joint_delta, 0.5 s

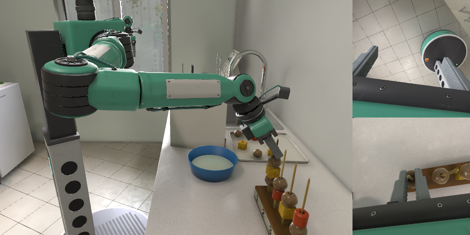R joints 96 126 -103 115 -114 53 32, 311 -742 1086, 47 -34 -82, -58 -81 0, 13. L joints 129 87 -114 112 97 -103 25, 442 514 1217, 0 0 -100, 0 -100 0, 110. Torso joints 762. Base. Camera -229 -1082 1409, 51 78 -36, 84 -55 -1

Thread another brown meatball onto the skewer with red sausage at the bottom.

R498554508561563487370530 L495501496502496508500500 T506 B500500500
